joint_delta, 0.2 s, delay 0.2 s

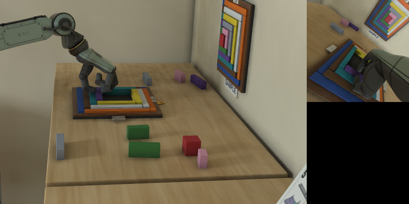R joints -67 -23 123 -11 -65 21, 227 305 23, -3 0 -100, 67 74 -2, 6, tips 22 37 129, 24 70 131, 8 54 76, -13 51 68. Torso joints 718. Base. Camera 1295 -821 542, -57 75 -33, 79 61 5

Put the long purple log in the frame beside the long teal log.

R499499500499501502501t500499500i500501500m500500500r500500500 B500500500
